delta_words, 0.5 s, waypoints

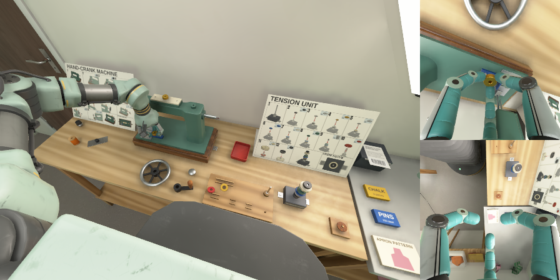R 411 297 97, 0 100 0, 72 0 69, 40, tips 0 -28 133, 24 14 133, -24 14 133. L -255 567 509, -1 99 14, -80 8 -59, 20, tips 0 19 146, 16 -9 146, -15 -8 146. Base. Head 16 51. Camera 694, 0 77 63, 100 0 0

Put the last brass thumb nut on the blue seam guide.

R right 0 open 1t500500500i500500500m500500499 L right 6 down 11 away 7 ccw 2 close 15t501493497i492505496m506504497 B500500500
